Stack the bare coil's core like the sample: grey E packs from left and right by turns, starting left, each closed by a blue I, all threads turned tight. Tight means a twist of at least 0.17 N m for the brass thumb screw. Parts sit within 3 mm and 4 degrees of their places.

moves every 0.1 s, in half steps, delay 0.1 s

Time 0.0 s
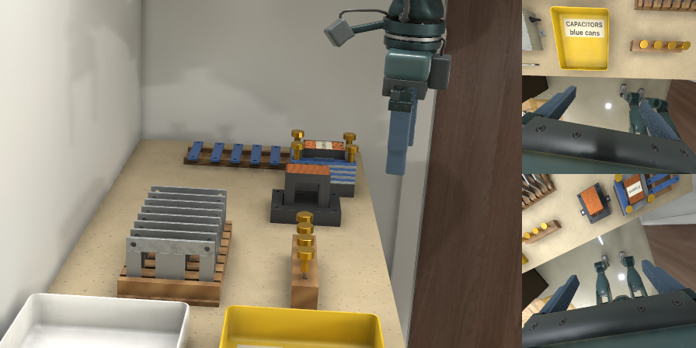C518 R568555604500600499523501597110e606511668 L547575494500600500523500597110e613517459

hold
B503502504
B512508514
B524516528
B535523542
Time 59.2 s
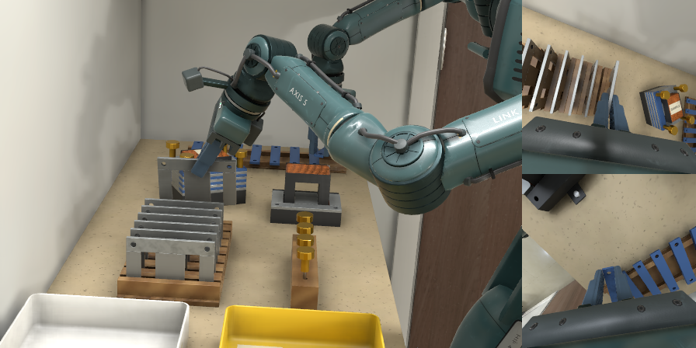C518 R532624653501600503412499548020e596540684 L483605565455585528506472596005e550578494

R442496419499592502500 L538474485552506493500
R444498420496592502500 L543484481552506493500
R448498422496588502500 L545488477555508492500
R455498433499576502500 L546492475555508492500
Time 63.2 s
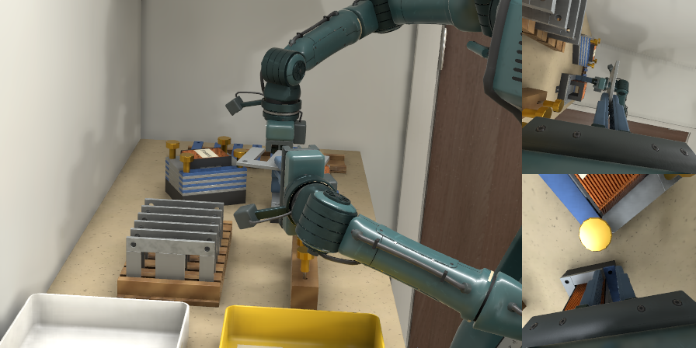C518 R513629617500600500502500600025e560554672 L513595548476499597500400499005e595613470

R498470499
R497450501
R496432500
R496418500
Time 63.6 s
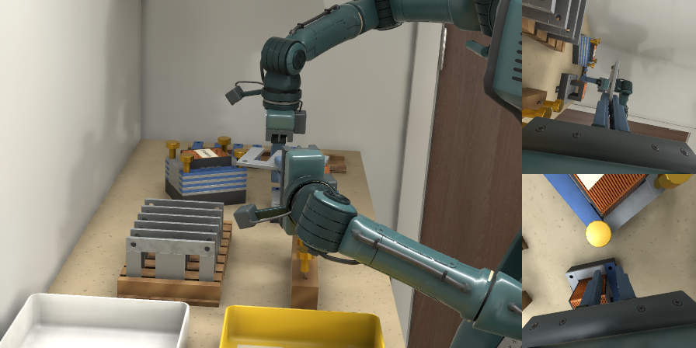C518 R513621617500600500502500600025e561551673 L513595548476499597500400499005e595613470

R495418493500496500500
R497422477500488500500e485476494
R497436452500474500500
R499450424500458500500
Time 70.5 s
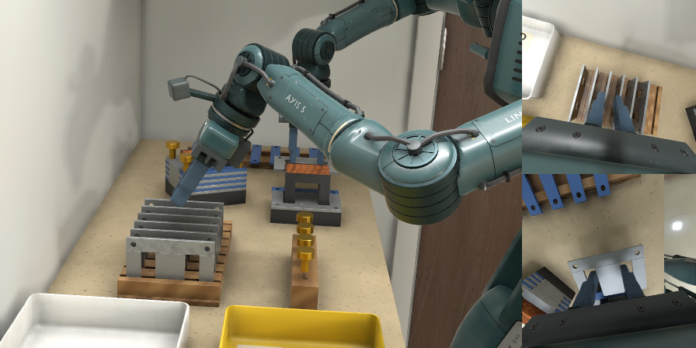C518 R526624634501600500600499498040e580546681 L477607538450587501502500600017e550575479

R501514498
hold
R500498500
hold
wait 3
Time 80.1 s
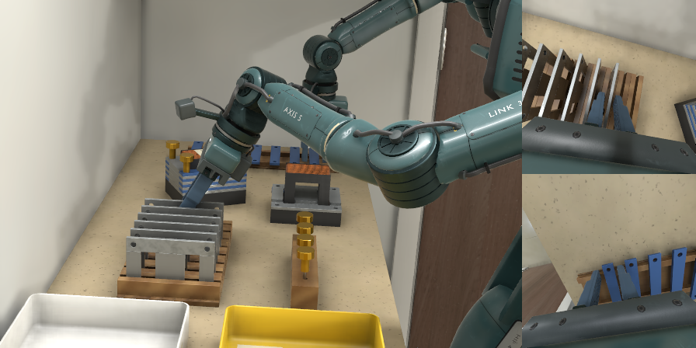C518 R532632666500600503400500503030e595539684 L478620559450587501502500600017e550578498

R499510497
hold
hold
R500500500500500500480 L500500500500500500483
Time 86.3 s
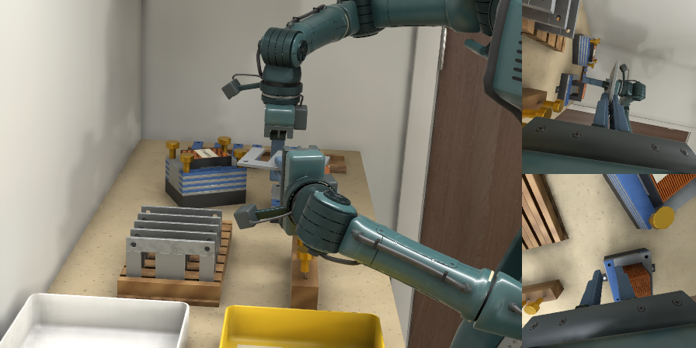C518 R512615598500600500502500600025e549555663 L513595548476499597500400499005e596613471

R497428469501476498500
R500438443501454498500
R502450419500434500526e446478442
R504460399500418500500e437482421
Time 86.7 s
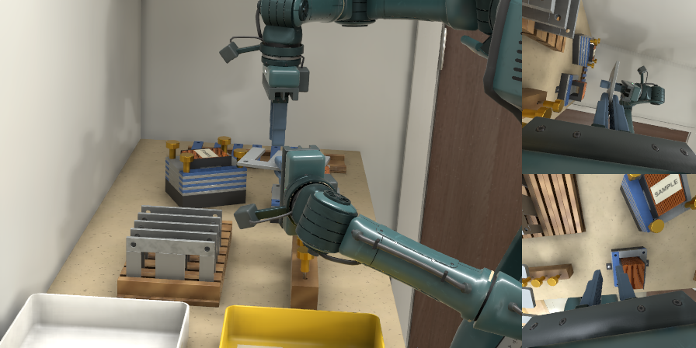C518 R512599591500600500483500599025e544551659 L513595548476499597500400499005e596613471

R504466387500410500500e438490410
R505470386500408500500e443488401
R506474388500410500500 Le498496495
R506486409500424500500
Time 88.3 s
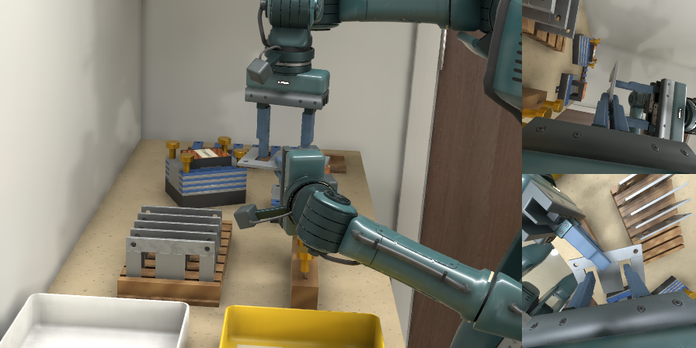C518 R514595551500600501404500527051e526548624 L513595548476499597500400499005e595613470

R500504500
hold
R500500500500500500477
hold
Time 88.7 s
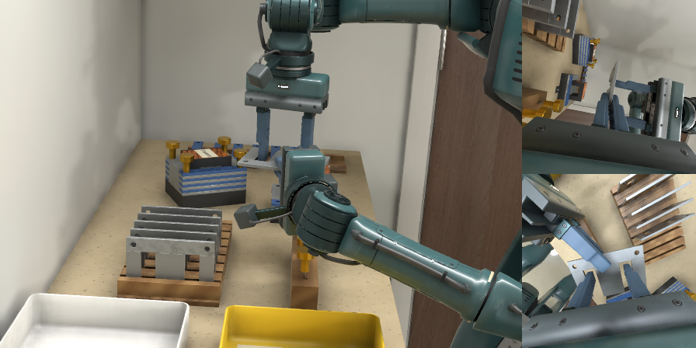C518 R514596551500600501404500527051e526549624 L513595548476499597500400499005e595613470

hold
hold
hold
hold
L500500500500500500512
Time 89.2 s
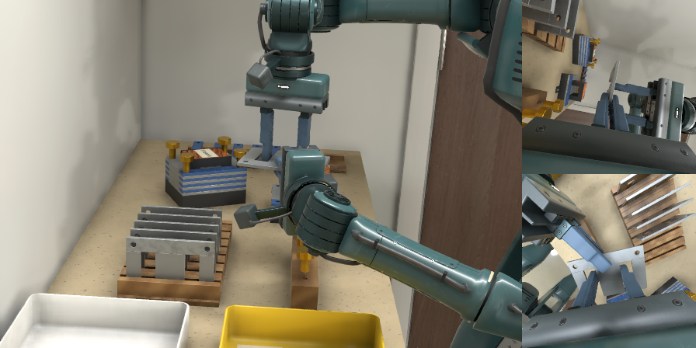C518 R514596551501600501404500527040e526549624 L513595548476499597500400499005e595613470

hold
hold
hold
R501496503 L502500497
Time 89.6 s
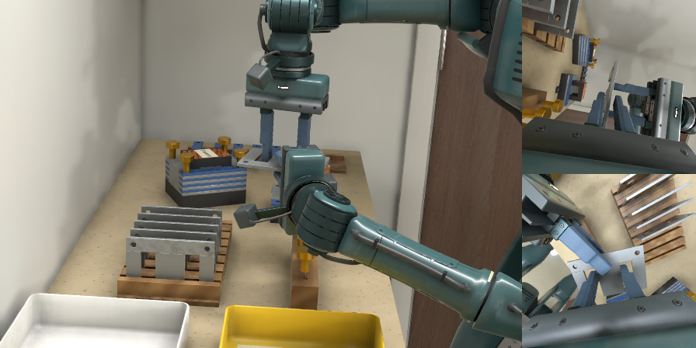C518 R514596551501600501404500527040e526549624 L513595548476499597500400499017e595612470

R501496507 L504500489
R505500516500498500500 L503500474497500501500
R510506526 L502502464490500501500
R516516541500494500500 L492502461478498502500
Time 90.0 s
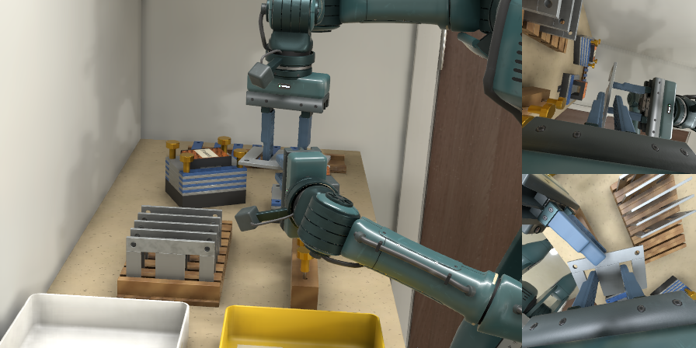C518 R514596554500600501403500526040e526549626 L514595545476501597500400501017e596612468

R519530556500490500500 L477502468465496505500
R523546568498486499500 L460504485449494508500
R530562577498482499500 L446504497437492510500
R533574576500480500500 L438504500430490511500
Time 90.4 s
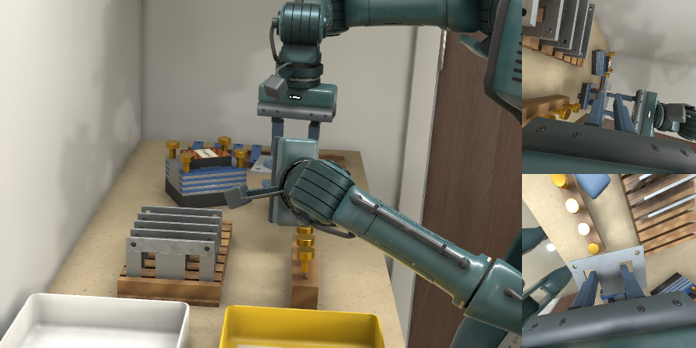C518 R519604566500600500402500518040e531552638 L508596540472528592504405531017e590606459

R527578566500482500500 L438510500430490511500
R522574551500484500500 L437516497430490511500
R516560537500488500500 L437522497428490510500
R511544522 L438526495427490511500
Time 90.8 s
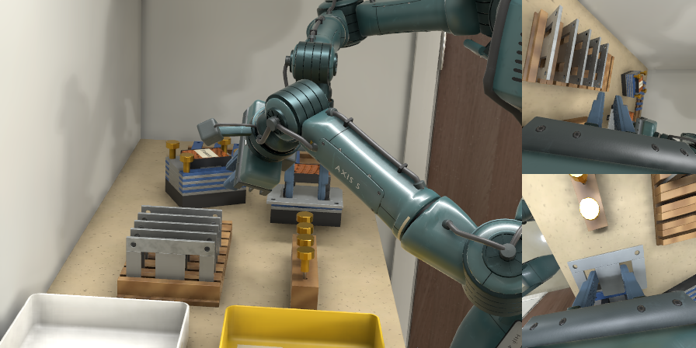C518 R524622580500600500400500504040e541560653 L492600539461571558507439579017e566589461

R504528509500498500500 L442530493429490512500
R501514503 L445530492432492510500
R500504500 L451524493440492509500
L464516495454494508500
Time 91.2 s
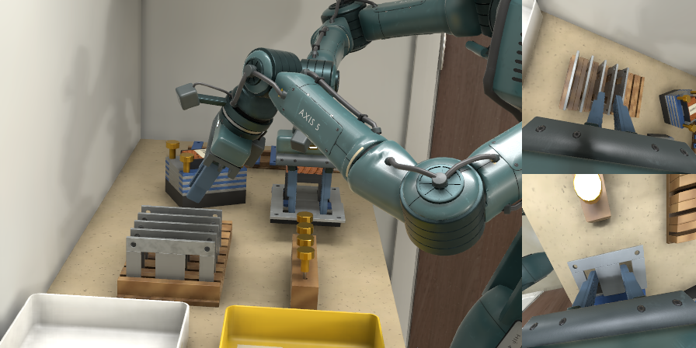C518 R525626581500600500400500503040e542561654 L482605538453586520505480598017e555580470

L477510496469496506500
L488506498483498502500
hold
hold
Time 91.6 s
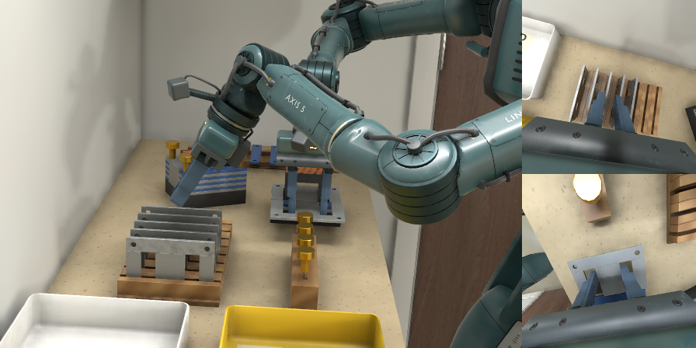C518 R525626581500600500400500503040e542561654 L477607537450587501502500600017e550575479

hold
hold
hold
R498496499
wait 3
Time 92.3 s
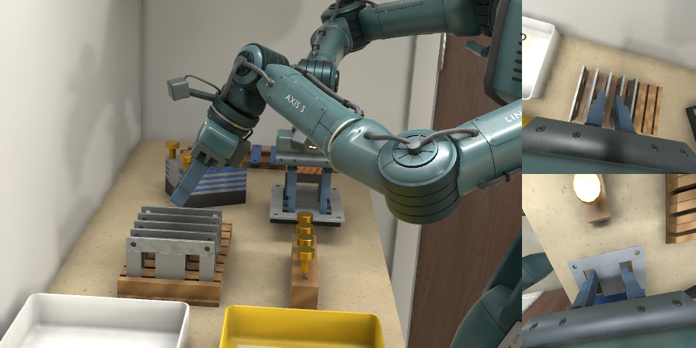C518 R525626581500600500400500503040e542561654 L477607537450587501502500600017e550575479

R500500504
R501502510
R501506519
R500506528
R501504531
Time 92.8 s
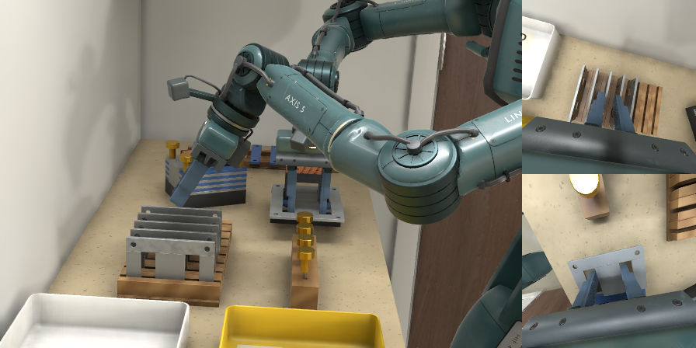C518 R525627583500600500400500503040e544561655 L477607537450587501502500600017e550575479

R503502531
R502500533e518484524
R501498535
R501498535
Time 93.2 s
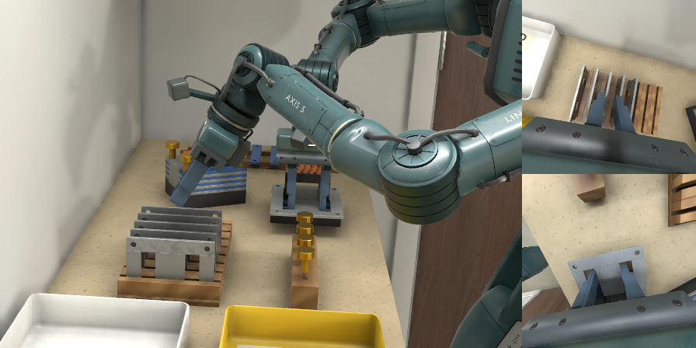C518 R525628590500600500400500503040e548559661 L477607537450587501502500600017e550575479

R500500532
R501500523
R500500512
R500500504
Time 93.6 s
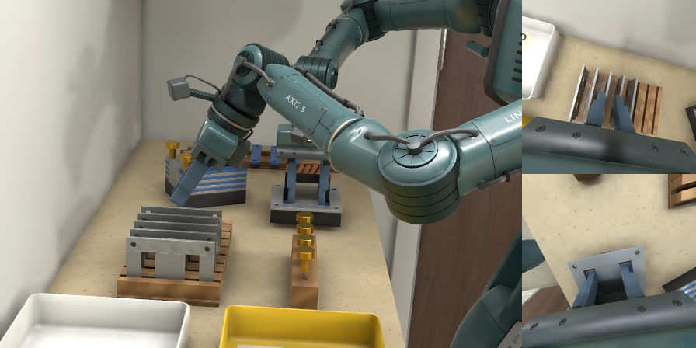C518 R525628597500600500400500503040e552557665 L477607538450587501502500600017e550575479

hold
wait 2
R500500500500500500510
R500500500500500500508
hold
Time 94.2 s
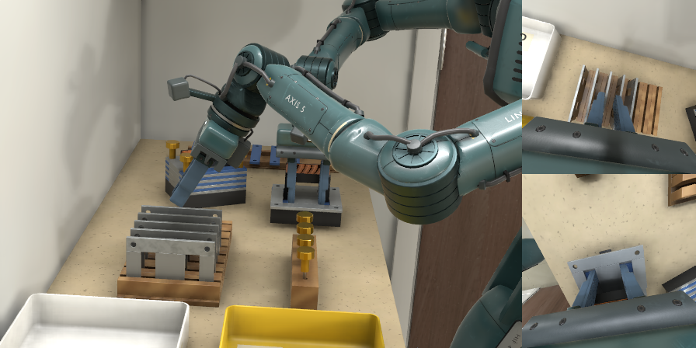C518 R525628597500600500400500503040e553557665 L477607537450587501502500600017e550575479

hold
hold
R500496500
R501490498
R499484493
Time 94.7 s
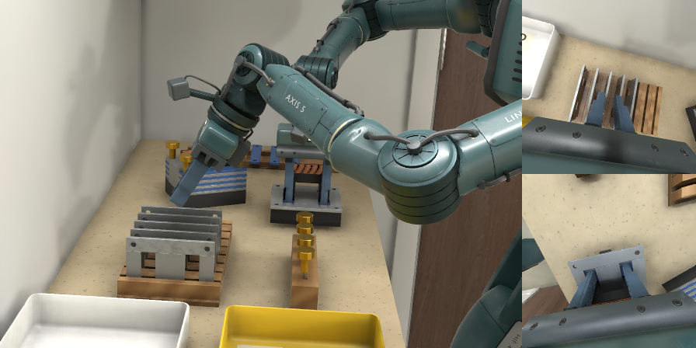C518 R525627597500600500400500503048e553557665 L477607538450587501502500600017e550575479

R498482483
R498488462
R500496447
R500504443
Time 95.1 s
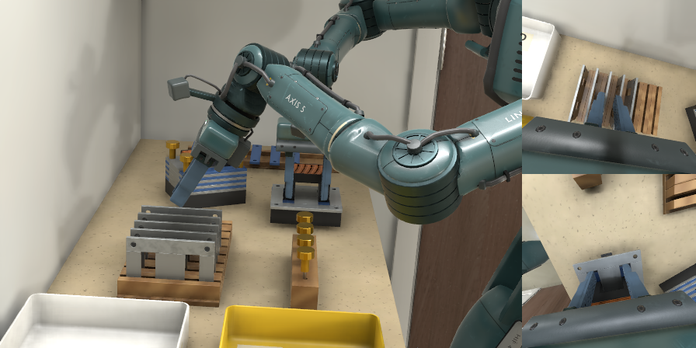C518 R525624593500600500400500503048e550557663 L477607538450587501502500600017e550575479

R499510453
R500516475
R500518496500498500500
R500512512
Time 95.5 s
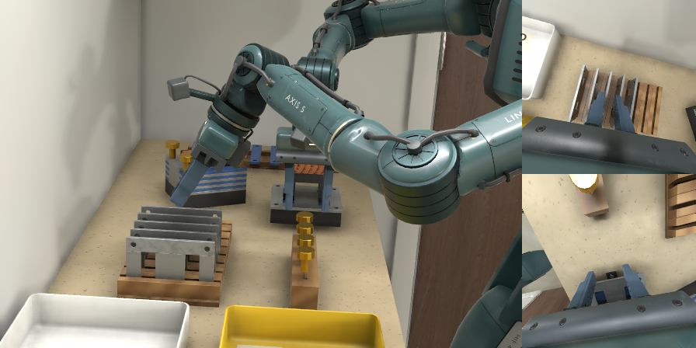C518 R525626584500600500400500503048e544561655 L477607537450587501502500600017e550575479

R501504519500500500500
R501500526
R500500528
R500500528
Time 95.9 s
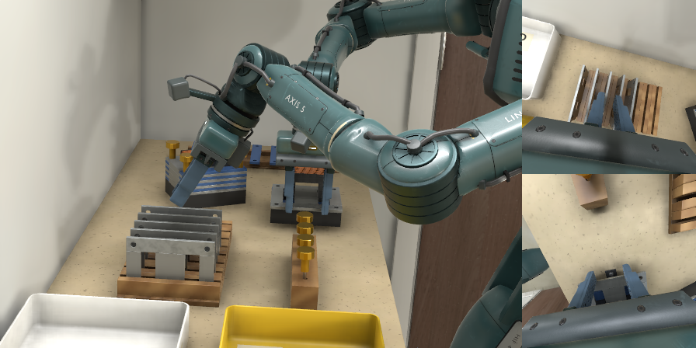C518 R525628587500600500400500502048e546561658 L477607537450587501502500600017e550575479

R501500523
R501500514
R500500509
hold
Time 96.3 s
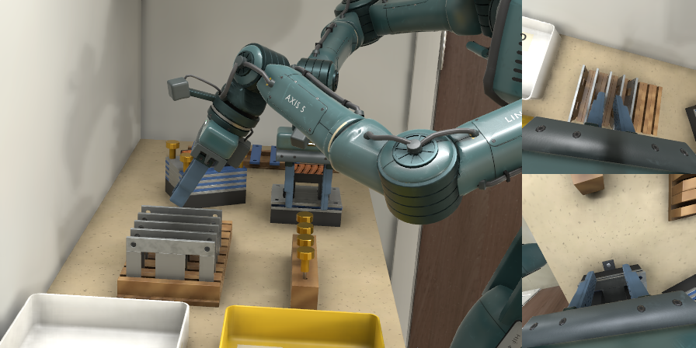C518 R525628592500600500400500503048e549559662 L477607537450587501502500600017e550575479

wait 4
R500502500
hold
hold
hold
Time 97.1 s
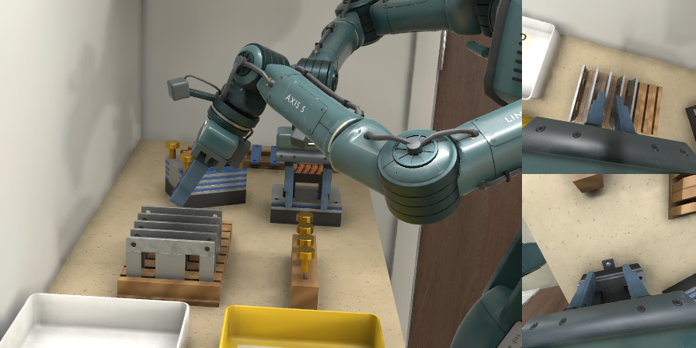C518 R525628592500600500400500503048e549559662 L477607537450587501502500600017e550575479

R502500501
R501500503
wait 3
R500492500
R499480497
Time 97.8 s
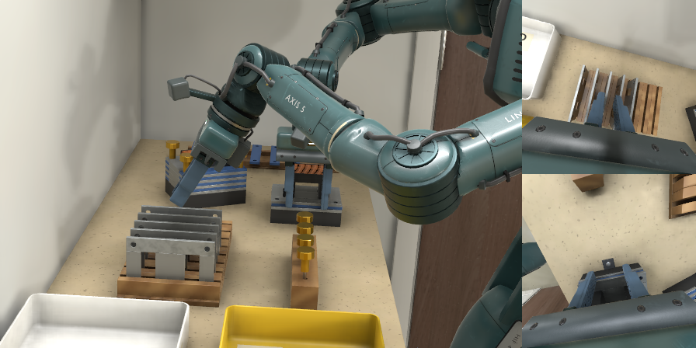C518 R525628592500600500400500503048e550559662 L477607537450587501502500600017e550575479

R498460495
R500446496e495472502
R501440507e503466511
R498444524e516470521
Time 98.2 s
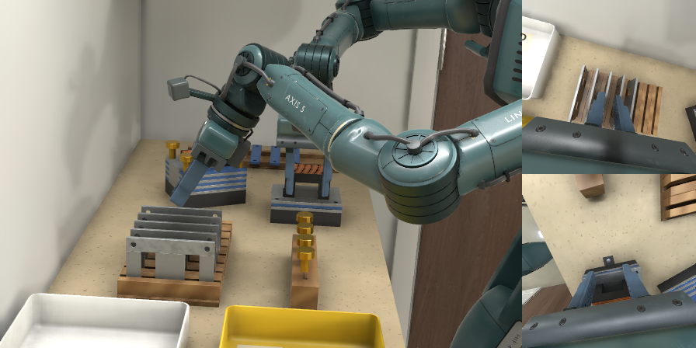C518 R525620592500600500400500502048e549556662 L477607538450587501502500600017e550575479

R497460554e542478540
R496482580e563478552
R496502604 L501502507
R496512617500500500482 L500504516
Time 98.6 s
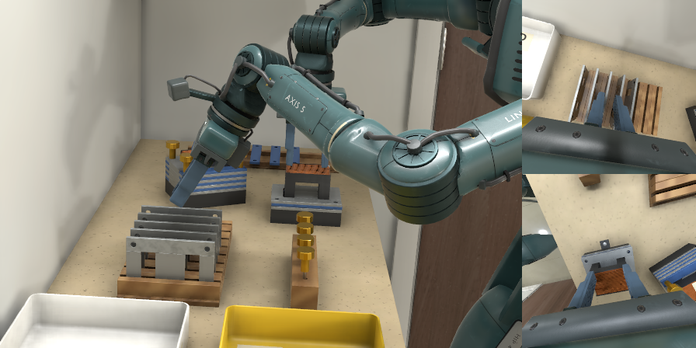C518 R525612603500600500400500503048e557550670 L477607537450587501502500600017e550575479

R495516623 L501508531
R495516623 L502512545
R496516624 L502514549
R495516626 L500514548
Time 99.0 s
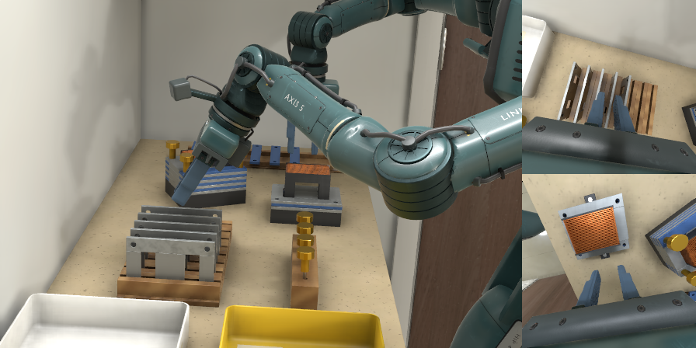C518 R524615628500600500400500503030e576546680 L477609543450587501502500600017e549575484

R496516622 L501508535
R496518622 L502504522
R497522615 L501502510
R497526602
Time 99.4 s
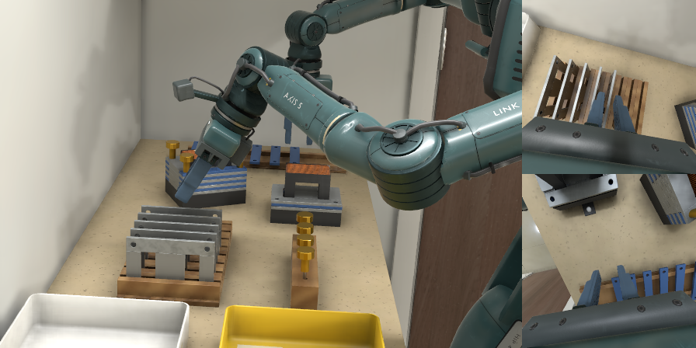C518 R523618654500600499400500503030e589542683 L477611551450587501502500600017e548575490

R499534575
R497536549
R498532524
R500524509
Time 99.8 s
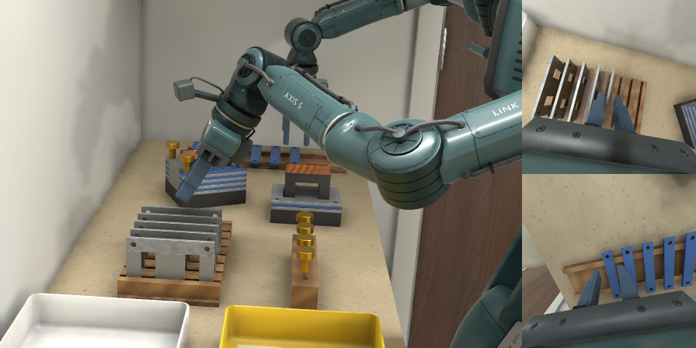C518 R522625671500600499400500503030e591541684 L477611552450587501502500600017e548575491

R500512500
hold
hold
R500500500
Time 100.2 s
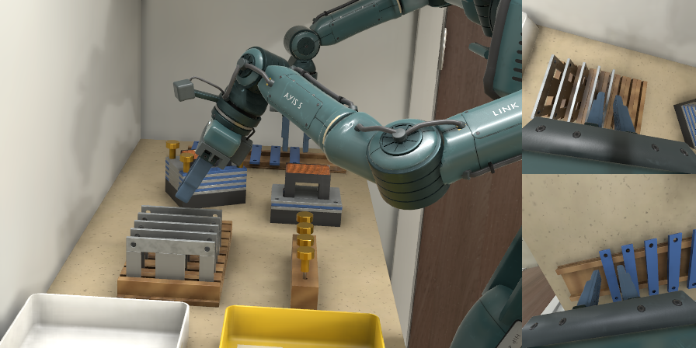C518 R522628673500600500400500503030e590542683 L477611552450587501502500600017e548575491

L500502500
R500502496502500501500 L500510500
R501506487503500499500 L500520500
R499512477503500499500 L500532500
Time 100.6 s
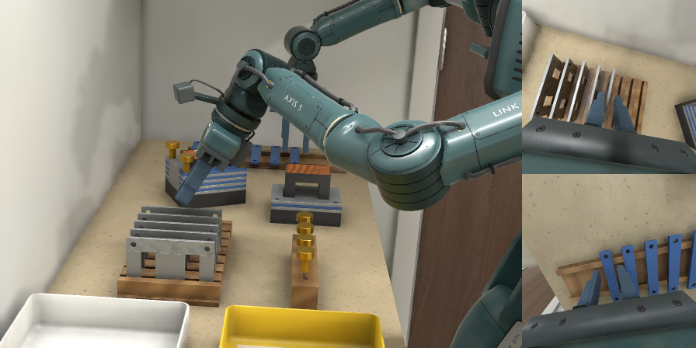C518 R522629672500600500400500503030e590542683 L477612552450587501502500600017e549576491

R499516469504500500500 L500542500
R500516472504500500500 L500538500
R499514481 L500526500
R500512491 L500512500
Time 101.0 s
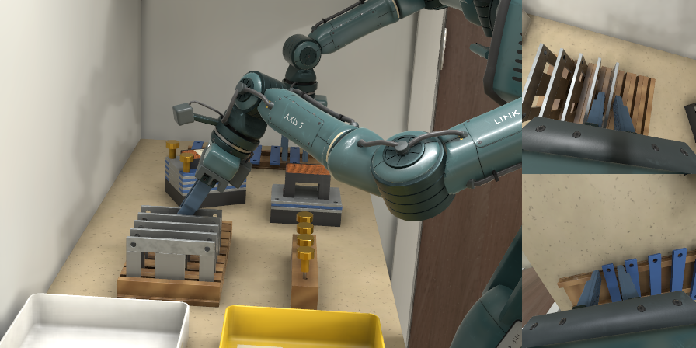C518 R522632666500600503400500503030e587543683 L477620552450587501502500600017e550579491

R499508497
R500504500
hold
hold
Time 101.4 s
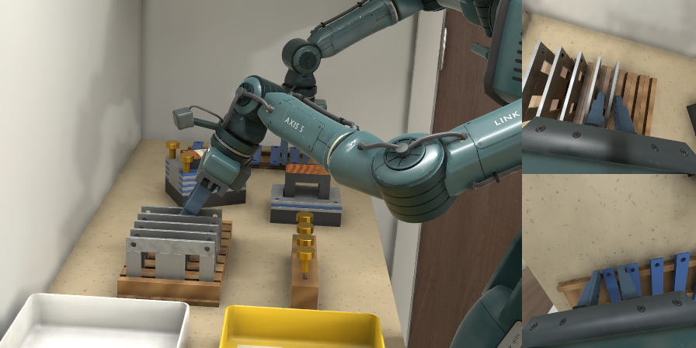C518 R522633666500600503400500503030e586544683 L477621552450587501502500600017e551579491

R500500500500500500480 L500500500500500500483
hold
hold
hold
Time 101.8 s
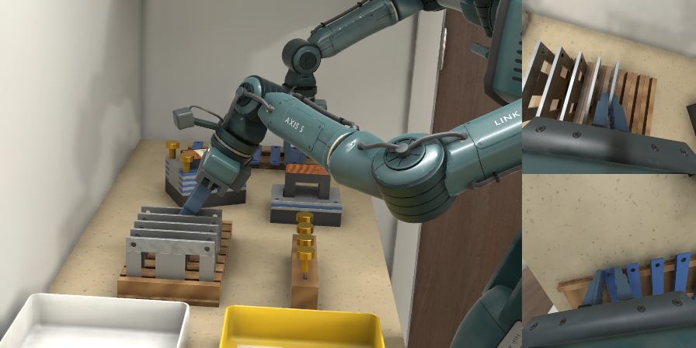C518 R522633666500600503400500503020e586544683 L477621552450587501503500600005e551579491

hold
hold
R500492500 L500492500
R500484500500502500500 L500482500
R497474494502508501500 L502464501504500500500
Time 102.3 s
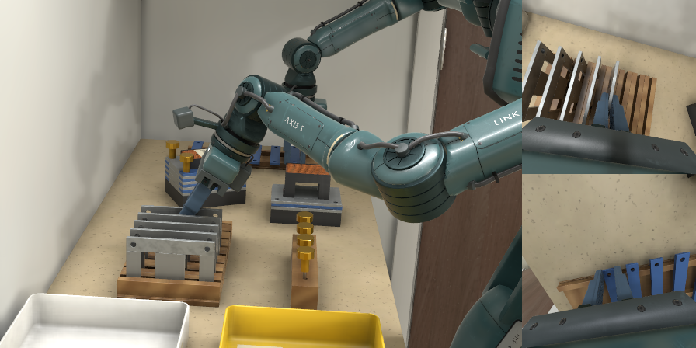C518 R522632666500600503400500503020e586544683 L477620552450587501502500600005e551579491

R496468482502518501500 L504452500509502500500e493484480
R494466467500536500500 L510442503522502498500
R489468455499552502500 L518442505532504495500
R484476438499568502500 L523450504541506493500
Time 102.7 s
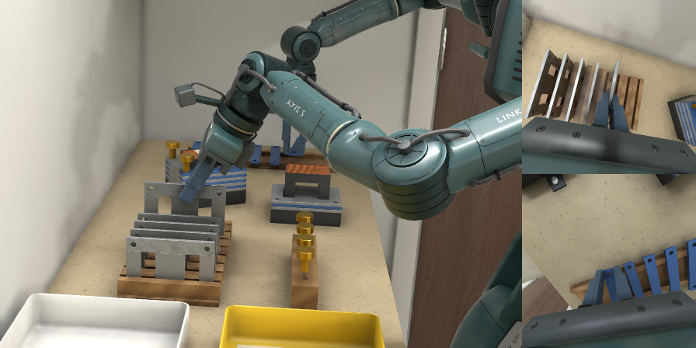C518 R521626661500600503403500523020e587543683 L479610552451587512504489599005e550577487

R485482425499582502500 L528456504550506494500
R482488418499592502500 L533464503555506492500
R483490417499594502500 L537472500555506492500
R482492418499590502500e449510485 L542480499553508491500
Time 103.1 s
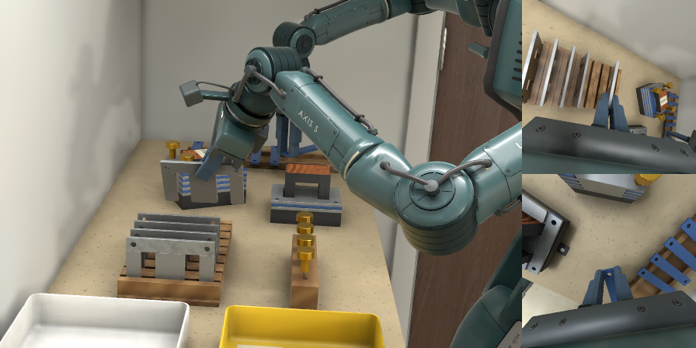C518 R517622645501600503433499574020e580546681 L486601553458579545507453588005e555583477

R482492423496588502500 L547486499553508491500
R485492437496574502500 L546492496552506493500
R492496449497560501500 L549492495554506494500
R492496466500540500500 L550492494555508492500
